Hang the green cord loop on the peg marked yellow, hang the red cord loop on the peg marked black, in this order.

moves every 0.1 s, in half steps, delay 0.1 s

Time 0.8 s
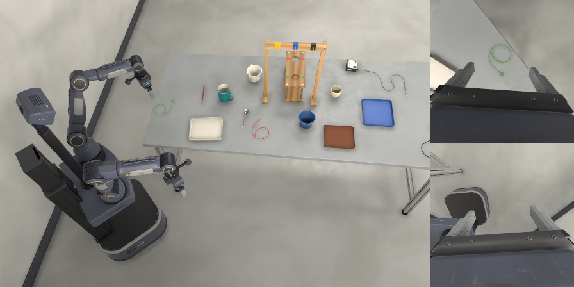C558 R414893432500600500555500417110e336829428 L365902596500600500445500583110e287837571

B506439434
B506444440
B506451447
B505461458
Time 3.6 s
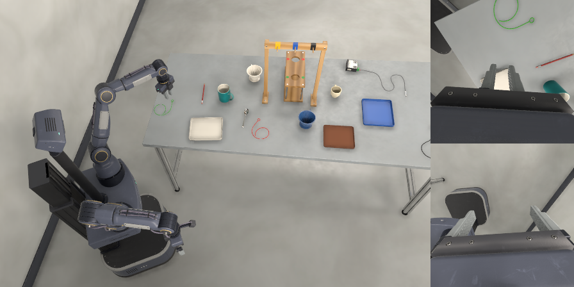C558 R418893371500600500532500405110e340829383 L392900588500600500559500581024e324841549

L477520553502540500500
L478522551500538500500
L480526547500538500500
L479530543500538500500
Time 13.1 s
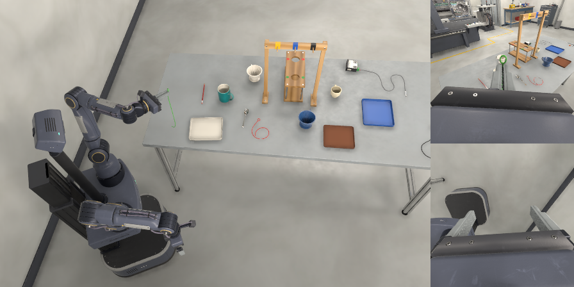C558 R418893371500600500532500405110e340829383 L407839541571521567567512426002e295829535

hold
hold
hold
hold
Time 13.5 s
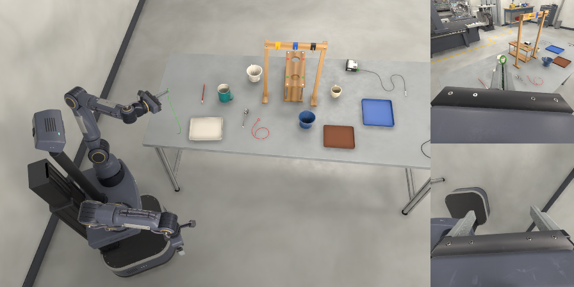C558 R418893371500600500532500405110e340829383 L407839541571521567567512426002e295829535

hold
B503497501
B507493504
B511489506
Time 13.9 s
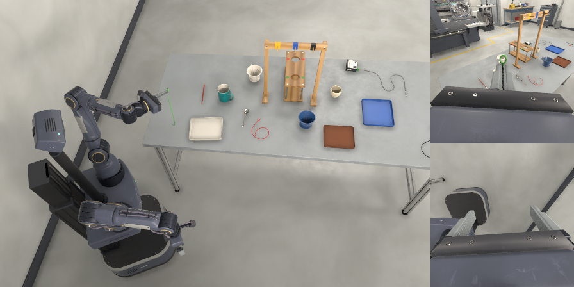C558 R418893371500600500532500405110e341829382 L407839541571521567567512426002e295829535

B514486508
B519482511
L500498500 B523478514
B527474515
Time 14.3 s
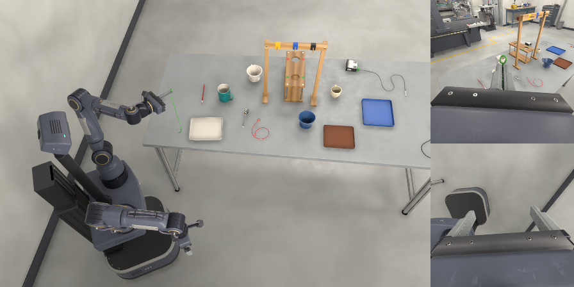C558 R427893370500600500534500406110e350829380 L412839540569521569569511428002e301829531

B530471517
B534467520
B537465521
B540462523
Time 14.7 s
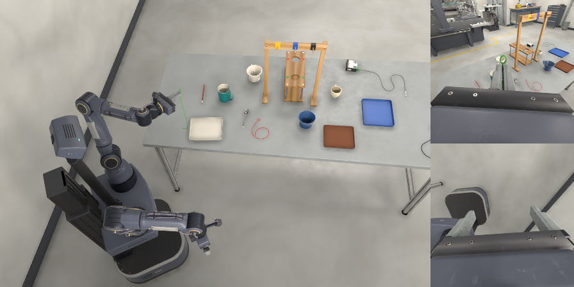C558 R448893369500600500539500408110e370829375 L424839538565521573572512432002e313829523

B543460524
B545457526
B548454527
B549453528
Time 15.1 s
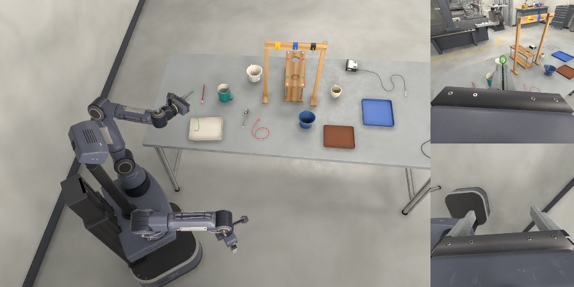C558 R472893370500600500545500411110e398829370 L438839537561521577576511436002e331829514

B553451530
B554450531
B554450530
B555449531
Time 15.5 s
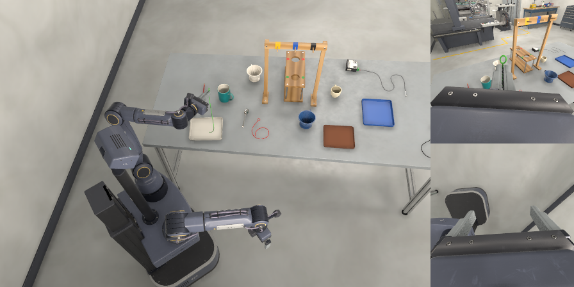C558 R511893373500600500553500415110e433829367 L461839537553521582582512444002e353829504

B557447532
B556448532
B554449531
B553450530
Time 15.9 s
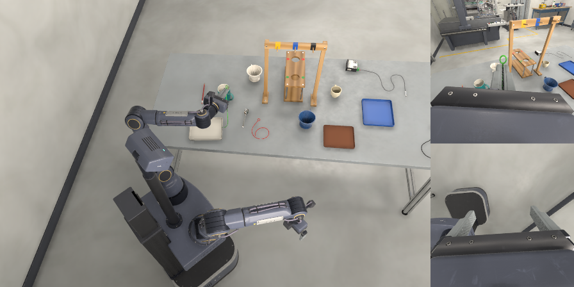C558 R547894381500600500561500421110e470829367 L482839538545521587587512452002e378829496

B553450530
B552451530
B550453528
B550454528
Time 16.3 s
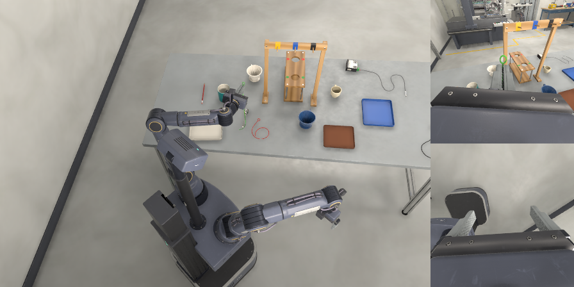C558 R581894390500600500568500426110e505829370 L502839542537521590591512460002e401829491

B546457526
B544458525
B540462523
L494498499 B537465522
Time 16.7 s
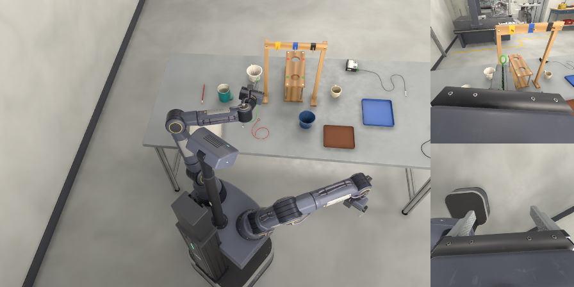C558 R610893402500600500573500432110e536829376 L520839547530521593594512467002e424829488

B534467520
B531470517
B527474515
B524478514
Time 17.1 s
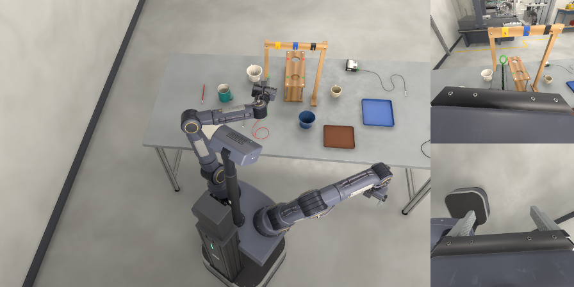C558 R629893411500600500577500436110e559829381 L531839551525521595595512472002e440829486

B519482511
B515485509
B511489506
B507493504
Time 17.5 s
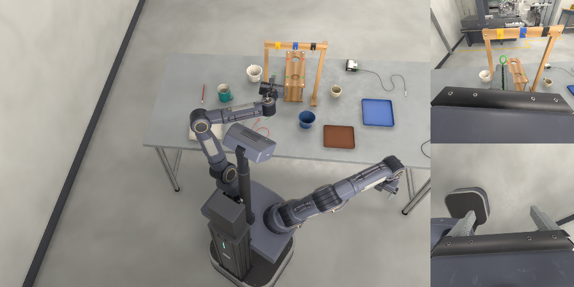C558 R642893418500600500579500439110e572829385 L539839554521521595596512476002e449829486

hold
hold
hold
hold
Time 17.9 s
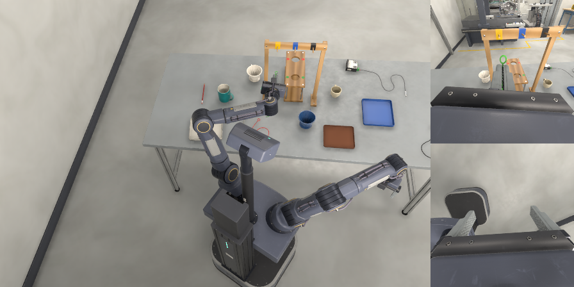C558 R646893420500600500580500440110e575829386 L541839555520521596597512477002e451829486

hold
hold
hold
hold
